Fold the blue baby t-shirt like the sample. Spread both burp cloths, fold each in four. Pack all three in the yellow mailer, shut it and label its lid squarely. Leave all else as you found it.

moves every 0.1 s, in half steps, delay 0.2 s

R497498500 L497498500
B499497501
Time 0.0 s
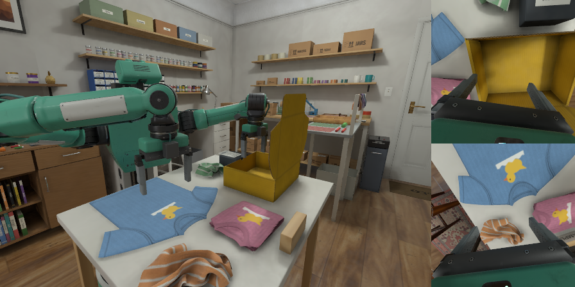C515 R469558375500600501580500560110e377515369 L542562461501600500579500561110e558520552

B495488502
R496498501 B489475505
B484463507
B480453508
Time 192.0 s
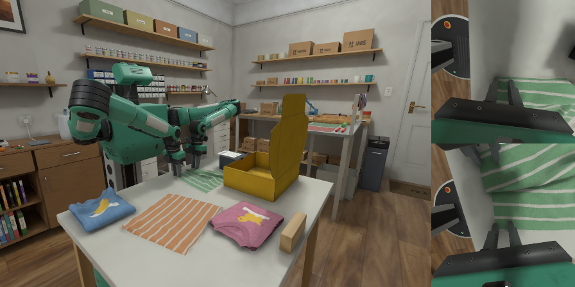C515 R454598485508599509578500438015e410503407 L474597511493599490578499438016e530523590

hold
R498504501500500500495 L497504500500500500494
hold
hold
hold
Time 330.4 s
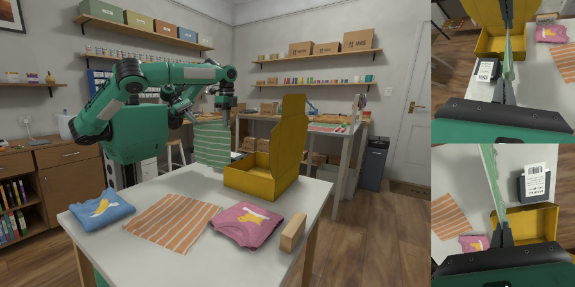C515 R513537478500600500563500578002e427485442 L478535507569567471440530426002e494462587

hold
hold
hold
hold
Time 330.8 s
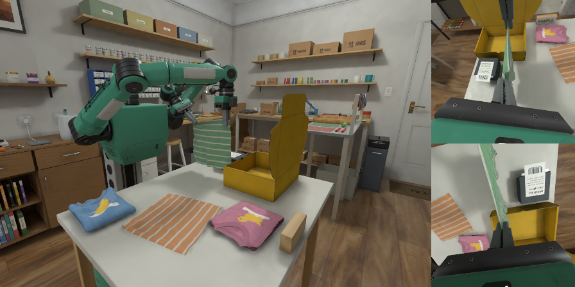C515 R513537478500600500563500578002e427485442 L478535507569567471440530426002e494462587

hold
hold
R501506504 L500502506507498499500
R504516510e508506509 L503506513513498497500
R506526516e512510511 L506508516516498497500
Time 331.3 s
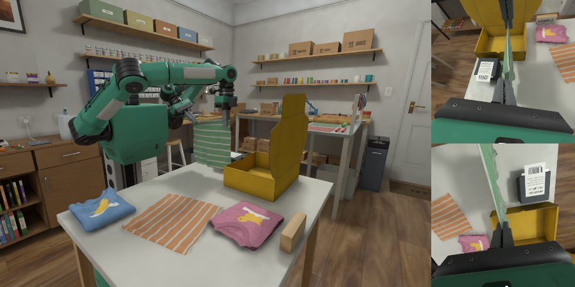C515 R513537478500600500563500578002e427485442 L478535507569567471440530426002e494462587

R507528518e514514509 L507510518514498498500
R505530515e514516507 L505514515514496498500
R501532507e510516499 L501516507515496495500
R488532489e499512480 L488522489510498496500
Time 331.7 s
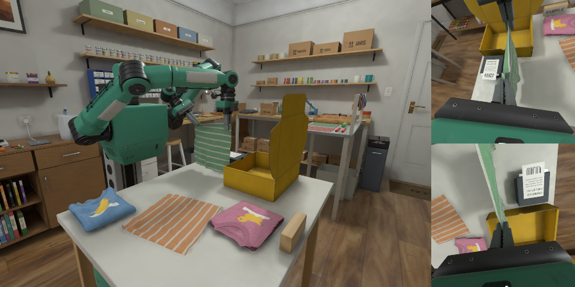C515 R515542482500600500563500578002e429486444 L480537510570568480442539428002e495462586

R475532471e484506463 L474528473
R462536453e474504449 L462536456
R456540446502500499500e467508438 L454540447
R457542447506500495500e460512429 L454544447
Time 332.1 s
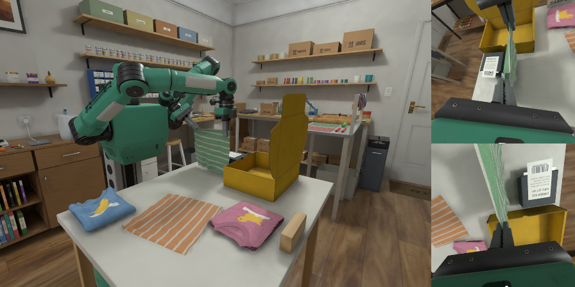C515 R512550479500600500563500578002e428488441 L477543507572568485444544430002e493461576

R461546452512500492500e456518425 L458548452
R462548453515500490500 L462550456
R463550455514498488500 L462550459
R463552455514498488500 L462552459e467520410
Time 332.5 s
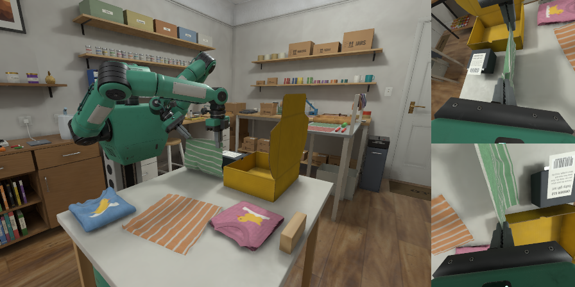C515 R505558469504600504563495578002e420490426 L469552497572568485444544430002e486460554

R465552456515500490500 L462554459
R463556455516500488500 L462554456
R463556455517500486500 L463556458
R463558455517500486500e438550437 L463556458
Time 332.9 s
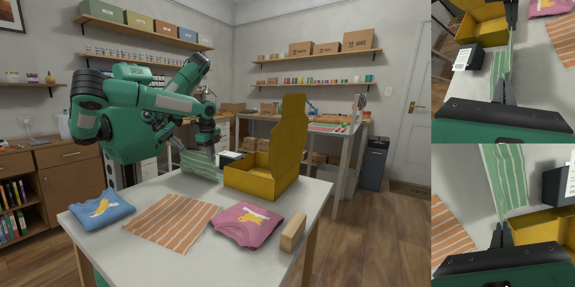C515 R496571459513598516561479576002e409496411 L461565487572568485444544430002e479464535

R465558456518500487500e436554442 L462556459
R467552462518500487500e441558448 L464552462
R472542468517500486500e446556457 L470548465
R481534475512500490500 L471544470493502504500e493546453
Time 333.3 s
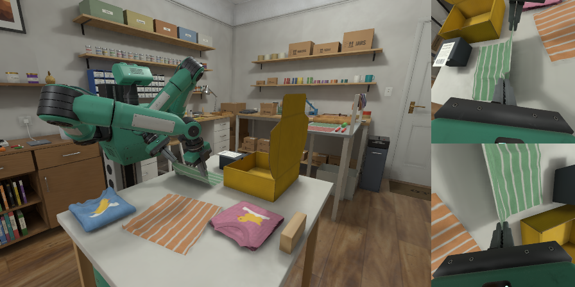C515 R488584449523593529558463573002e396507397 L453577477572568485444544430002e472472517

R484528479509500492500 L472542471484502506500e514558458
R486522483508500493500 L476536476481502506500e527564464
R487520485506500495500 L478534477481502506500e531566468
R490514488506500495500 L479526481481504506500e533562477
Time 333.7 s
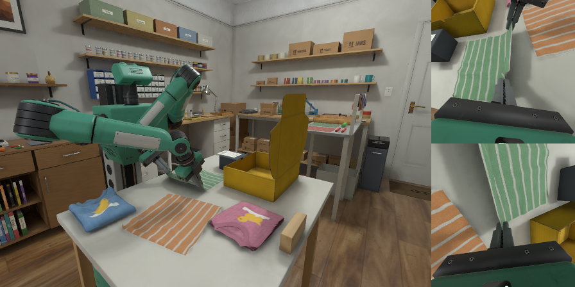C515 R484591444530588537555453569002e386516390 L448586470570568479442537427002e469482507

R493510492506500495500 L483520486482504507500e534556484
R497504497 L490510495488502505500e525534492
Le511514498
hold
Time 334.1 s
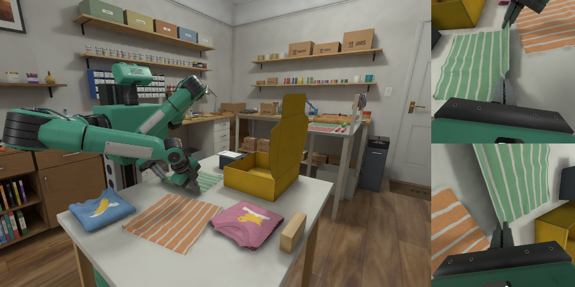C515 R482594441533585541553448566002e381522387 L444592466567568469439526425002e475494501

hold
R500494500500500500509 L500496503500500500511
R500492500500500500520 L498494501500500500524
R497492500
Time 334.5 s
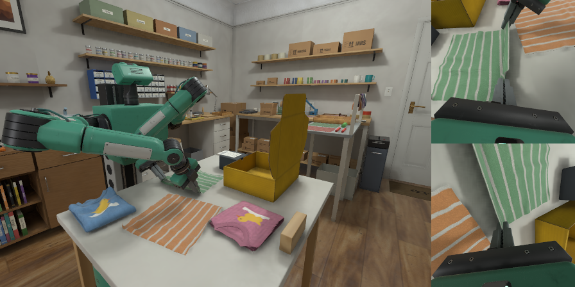C515 R482595441533585541553447566004e380522387 L443592466567567468439525425002e476496500

R495488497 L497492500
R487474488 L489482499
R480462477 L477470498
R474456473 L472466501
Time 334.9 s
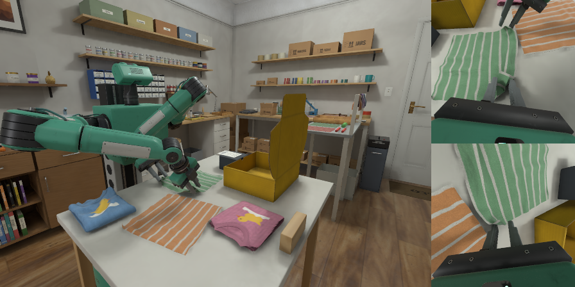C515 R481593440533585541553447566022e379522386 L443591465567567468439525425026e475496500

R476460476 L472468501500498503500
R489474491494498505500 L484478506502496511500
R504490507486496512503 L498488513506494522503
R514498522483494514500 L510496521508492527500
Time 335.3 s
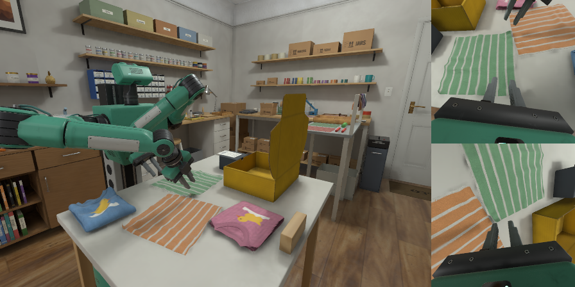C515 R477585434533585541553447566022e372520385 L438585465566568469439525424026e473493501

R521500530483494514500e562466526 L512496526508492527500
R523498536483496514500e571462533 L515496529508492527500
R525496541483496514503 L518496532508492527500
R528498545483496514500 L522498537508492527500
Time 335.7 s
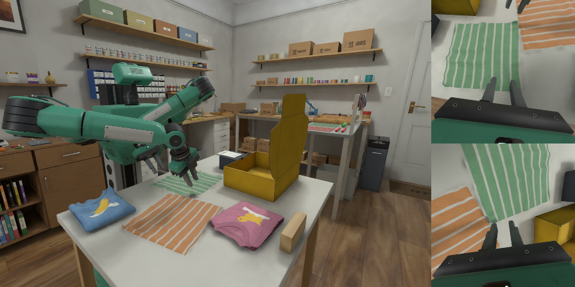C515 R480584438522592532555461574025e380514389 L439584469553581477440517422029e485495507

R529498546483494514500 L523498538508492527503
R529498546483494514500 L523498538508492527500
R528498547483496514504 L523498536508492527500
R525498544482496513500 L522498531508492527500
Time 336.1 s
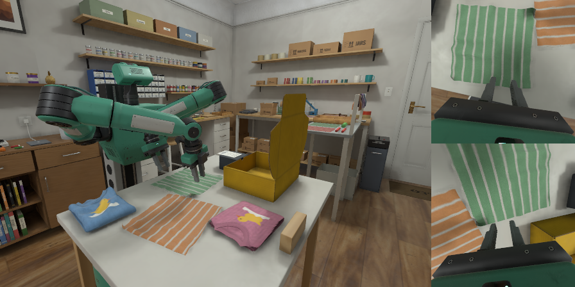C515 R485584446513597523556474579028e396507397 L443584475539591483441510420032e500499518

R523498538482494513500e565480557 L518496530508492527500
R519498531483494514500 L514496525508492527500
R514498522485496513500 L510498518508492525503
R508498512 L505500509505494515500
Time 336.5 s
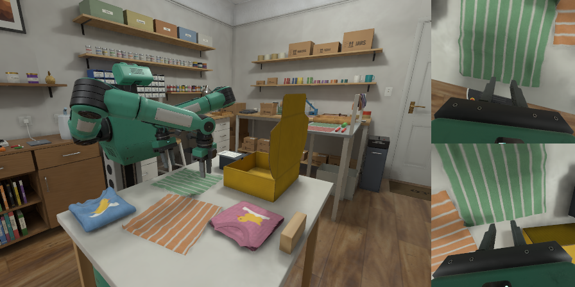C515 R490584455502599510554490584032e410503408 L448583482520598491444503417032e513505532

L500500503501498504500
R497496500500500500500
hold
R498498501
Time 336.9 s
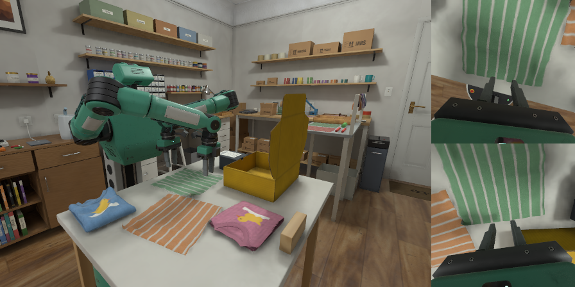C515 R493584458495600504553499585032e416501414 L450583484509599495448500415035e518509539

hold
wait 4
L499498498
hold
hold
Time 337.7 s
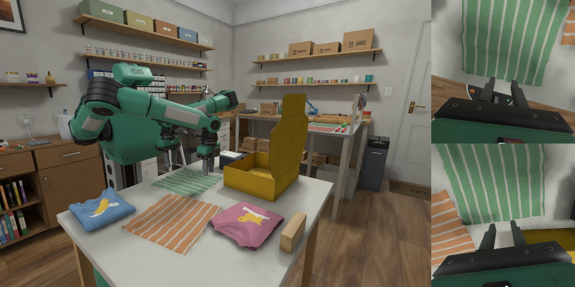C515 R493584458495600504553499585032e417501414 L449583484509599495447500415035e518509539

hold
R497514500 L496514501
R494530500 L494528500e501514489
R492542497 L495540497e500520484
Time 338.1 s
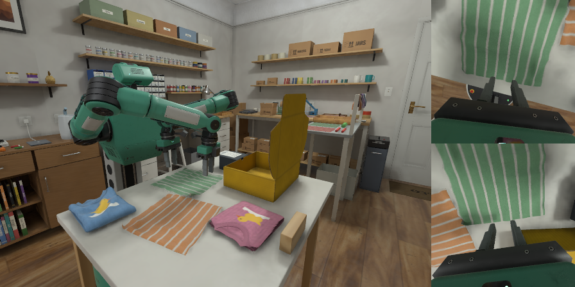C515 R493584458495600504553499585032e417501414 L449583484509599494447500415035e518509539

R492544497 L493544495e501526483
R493544498 L493542498e500526484
R494538500 L494536500
R496526501 L497526500
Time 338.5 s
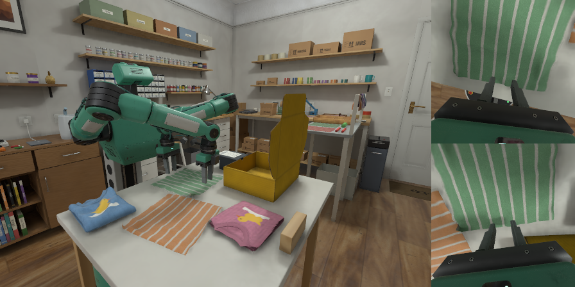C515 R491593457495600504553499585032e417505413 L448592483509599495447500415035e518513536

R498516501 L498518501
R498508501 L498508501
L498504501500500500497
hold
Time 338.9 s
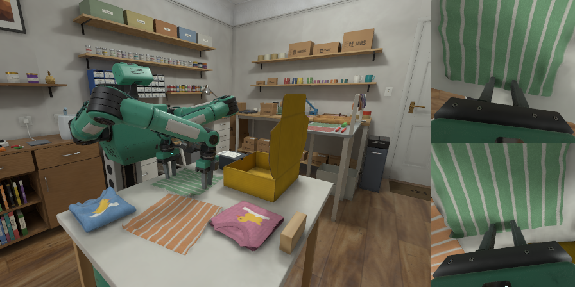C515 R491599457495600504553499585032e419508413 L448597483509599494447500415035e518517533

hold
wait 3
R498502501 L498504501500500500503
hold
L498504501500500500497
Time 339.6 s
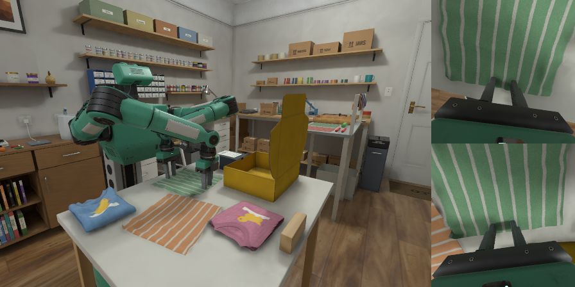C515 R491599457495600504553499585032e419508413 L448597483509599494447500415032e518517533

hold
hold
hold
hold
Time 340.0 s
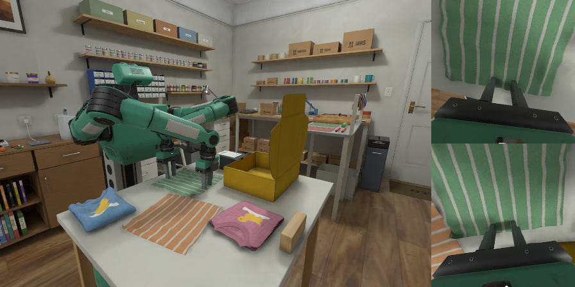C515 R491599457495600504553499585032e419508413 L448597483509599494447500415032e518517533

R498502501500500500495 L498504501500500500496
hold
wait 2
R498502501500500500494 L500504503500500500493
hold
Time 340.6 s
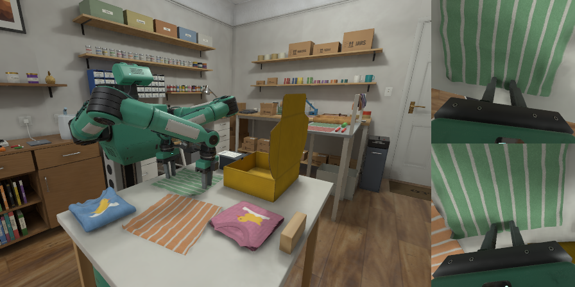C515 R491599457495600504553499585027e419508413 L448597483509599494447500415029e518517533

hold
L498504501
R498502501500500500494 L498504501500500500495
hold
hold
